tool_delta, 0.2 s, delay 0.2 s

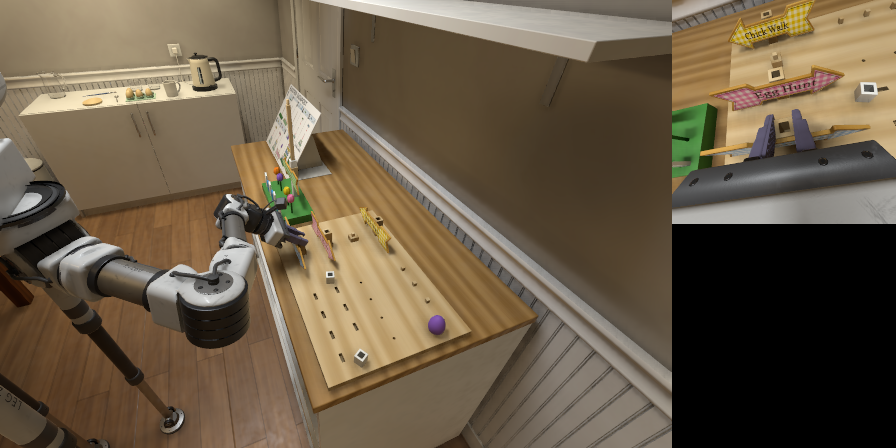R -96 605 697, 71 65 28, 36 0 -93, 23. Base. Camera 1498, 0 62 78, 100 -1 0

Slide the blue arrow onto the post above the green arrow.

R533500472500500500477 B500500500
